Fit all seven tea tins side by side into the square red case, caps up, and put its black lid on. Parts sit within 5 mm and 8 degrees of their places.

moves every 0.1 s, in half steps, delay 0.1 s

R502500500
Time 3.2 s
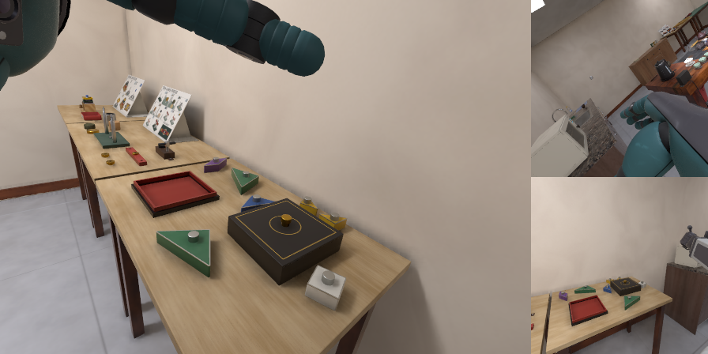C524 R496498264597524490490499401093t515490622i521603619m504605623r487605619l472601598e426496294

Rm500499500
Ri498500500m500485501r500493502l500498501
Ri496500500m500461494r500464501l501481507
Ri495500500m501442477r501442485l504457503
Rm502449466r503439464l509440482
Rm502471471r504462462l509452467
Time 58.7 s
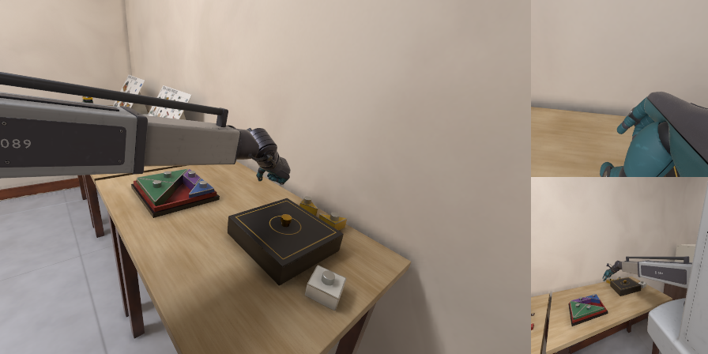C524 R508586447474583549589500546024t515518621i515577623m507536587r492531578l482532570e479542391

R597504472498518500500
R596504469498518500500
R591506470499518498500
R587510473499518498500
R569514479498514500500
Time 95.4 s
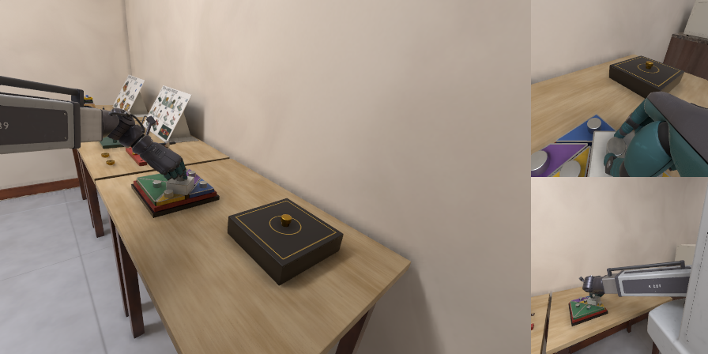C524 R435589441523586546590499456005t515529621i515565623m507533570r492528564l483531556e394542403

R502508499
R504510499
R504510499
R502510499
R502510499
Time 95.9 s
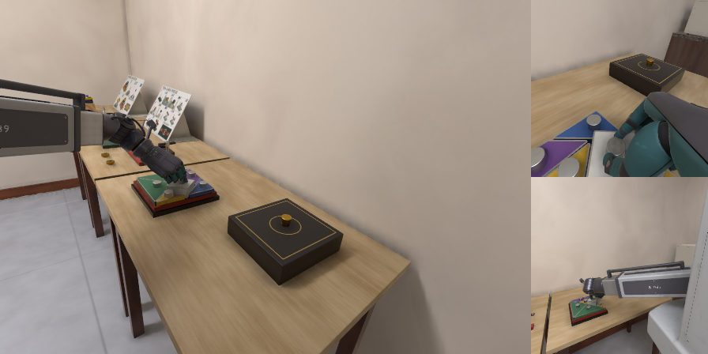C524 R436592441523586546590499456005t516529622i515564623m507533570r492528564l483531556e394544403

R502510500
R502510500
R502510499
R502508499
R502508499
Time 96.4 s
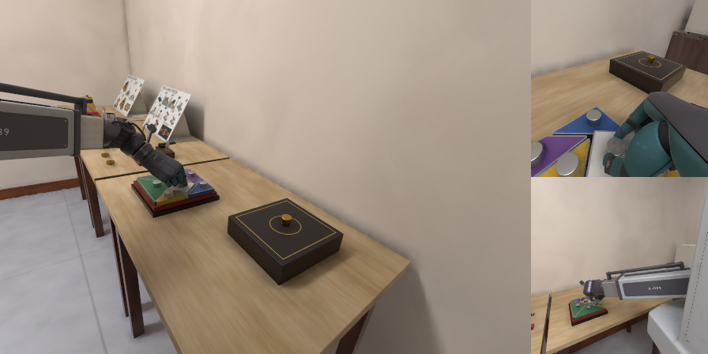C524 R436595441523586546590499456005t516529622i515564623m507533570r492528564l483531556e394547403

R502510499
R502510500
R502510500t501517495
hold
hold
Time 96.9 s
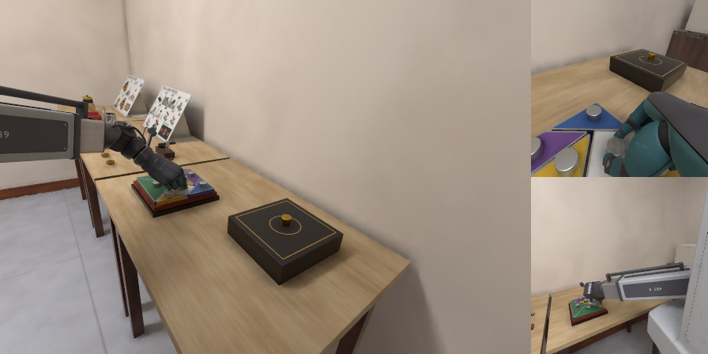C524 R435597441523586546590499456005t516529622i515564622m507533570r492528564l483531556e394549403

hold
R502500499
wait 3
Rt500514495i502486496
Rt500506498i501494499
Rt500499500i500501500r500500501
Rr500500499
Rr500500499
Rt500499500i500501500r500500499
Rt500498500i500502500
Rt500494500i500507501m500500503r500500503l500500502
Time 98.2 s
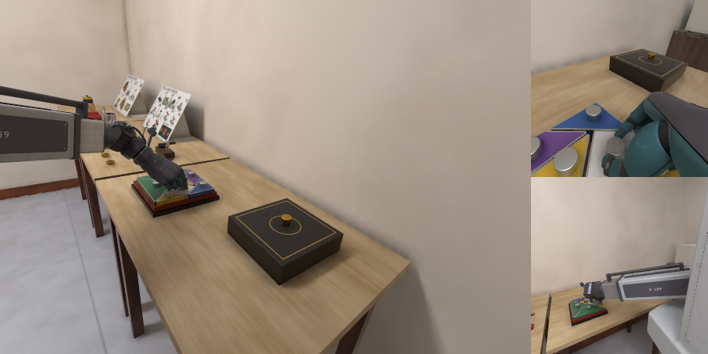C524 R435597441523586546590499456009t516526622i515567623m507533570r492528564l483531556e394549403

Rt499494500i499507501m500500507r500499505l500500505
Rt499497500m500502511r499502509l500500510
Rm500502507r499501506l500500506
Rm500501504r499501504l500500506
Rm500501503r500501503l500500504
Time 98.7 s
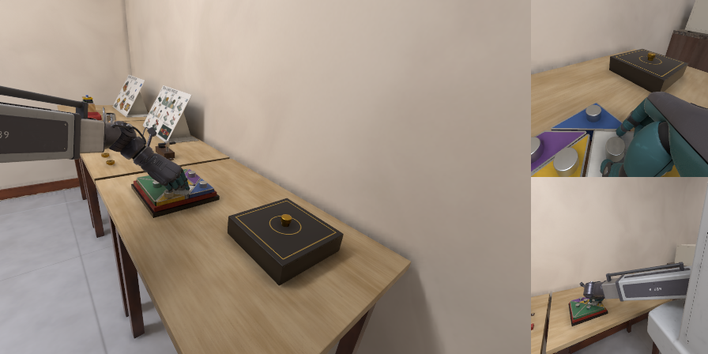C524 R435597441523586546590499456018t515521622i515574623m507534580r492529574l483531566e394549403

Rr500502504l500500504
Rm500501503r500501502
Rm500501503r500501502l500501502
Rm499501503
Rm499501503
Rl500501502
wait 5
R502498500
R502488500
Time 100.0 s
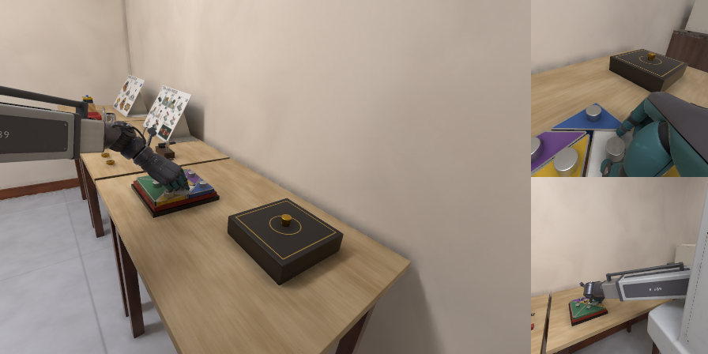C524 R435597441523586546590499456019t515521622i515574623m506536586r492531578l482532571e394549403

R505472497t499502500i500498500
R526460486500498500500t499499500i500501500
R554454474502496500500t500496500i500504500
R575462462502496500500
R589474453502496499500
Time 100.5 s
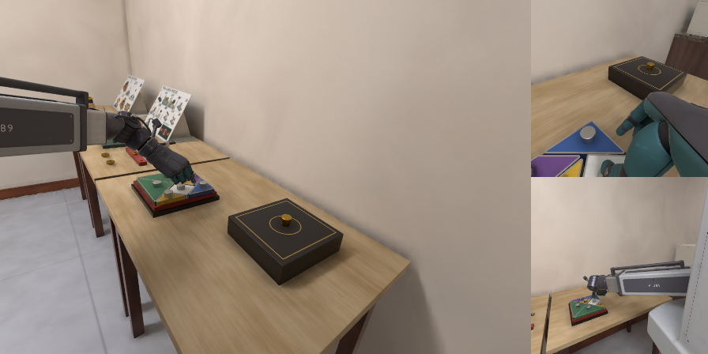C524 R441589438522586547591500458020t515521622i515574623m506536586r492531578l482532571e399542400

R596484449502496499500
R599488447500496498500
R597490447500494498500
R597492445502494499500
R598496443502496499500
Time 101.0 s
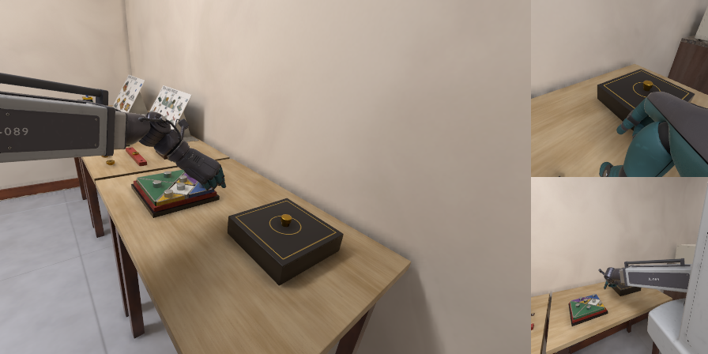C524 R469584423520585549593500463024t515518622i515577623m506536587r492531578l482532571e419538386

R596498441500496498500
R594498442500496498500
R596498441500496498500
R596498441500496498500
R592500440502496500500
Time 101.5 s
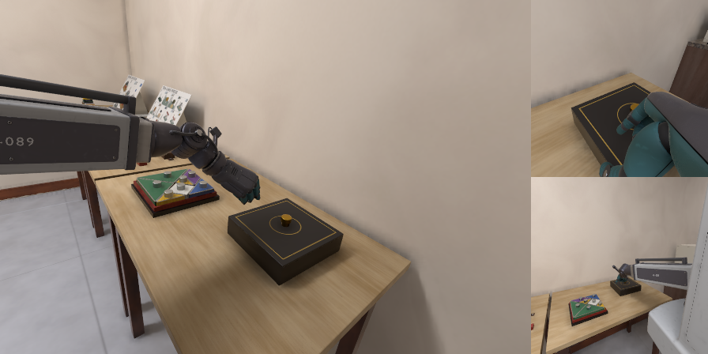C524 R495583407517585551595500468024t515518622i515577623m506536587r492531578l482532571e440538371

R590500439502496500500
R588502441500496498500
R574506450500498498500
R554510462500498498500
R532508479
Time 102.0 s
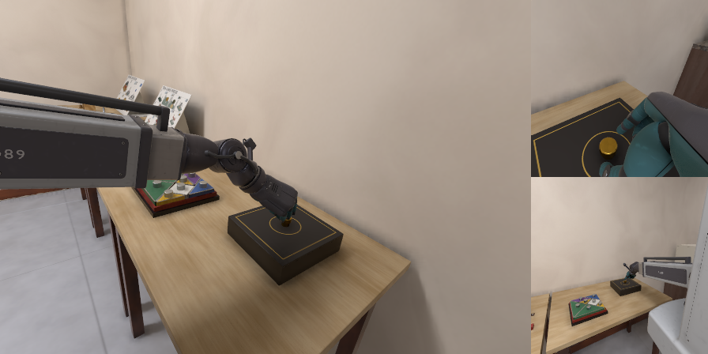C524 R517584392515584552596500471024t515518622i515577623m506536587r492531578l482532571e460538358

R512504493
hold
hold
hold
hold
R502500499
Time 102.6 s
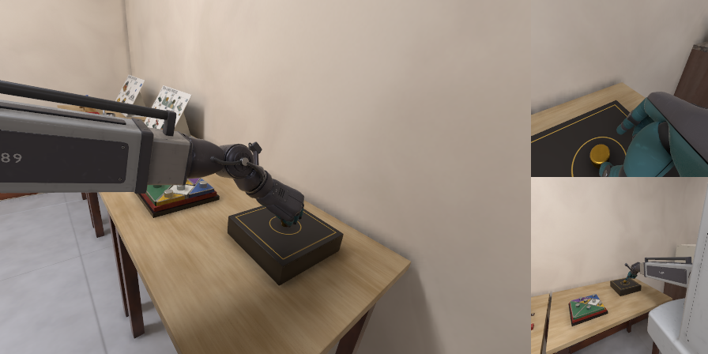C524 R519585390516584552596500472024t515518622i515577623m506536587r492531578l482532571e464539356

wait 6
R504508511
R505514524
R505522524
R504528519
R504528511
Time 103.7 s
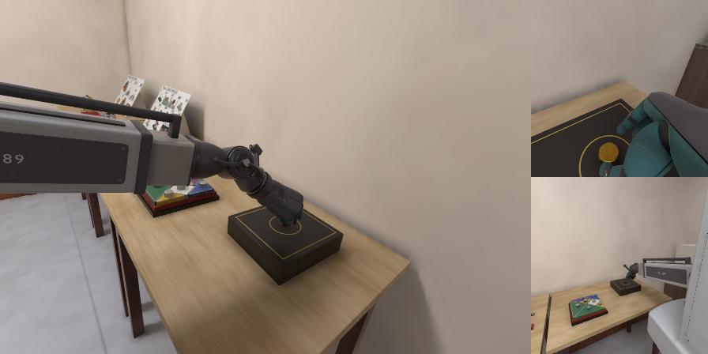C524 R519588394516584552596500472024t515518622i515577623m506536587r492531578l482532571e464542359

R501526504t500504500i500497500
R500520500
R502512499t500503500
R502506499
hold
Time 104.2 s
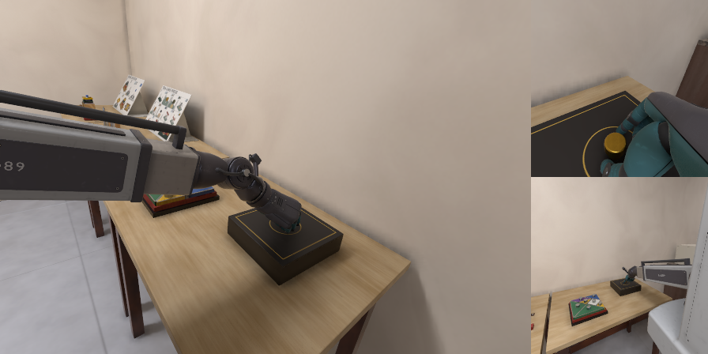C524 R520594396516584552596500472019t515521622i515574623m506536586r492531578l482532571e465547361

Rt500501500i500492500
Rt500504500i501489499
Rt500505500
Rt500505500i500499500
Rt500500499
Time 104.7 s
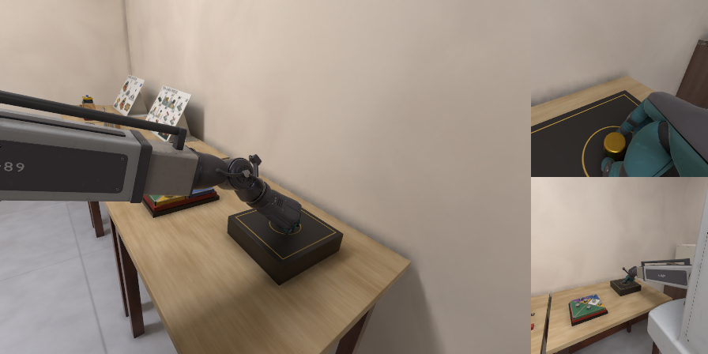C524 R520594396516584552596500472012t515524622i515567623m506536586r492531578l482532571e465547360

Rt501507498i501493499m500500499r500500498l500500499
Rt501514496i502484497m501498496r500499496l501499497
Rt501519494i503479495l502499496
Rm501498496r500499496l502499496
Rt502521493i503480494m500498496r500499496l502500496
Rm500498496r500499496l501499496
Rm500499496r500499496l501499496
Rm500499496r500499496l501499496
Ri503480495m500499496r500499496
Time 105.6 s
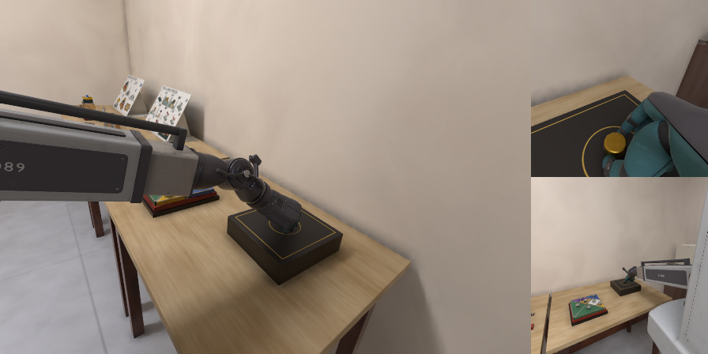C524 R520594396516584552596500472008t515526622i515565622m507533578r492529571l484530562e465547361

Rt502520494m500499496r500499496l500500498
Rm500499496r500499496
hold
Rm500500497r500500496l500501499
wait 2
R500484498t502521493m500501498r499501498l501501500
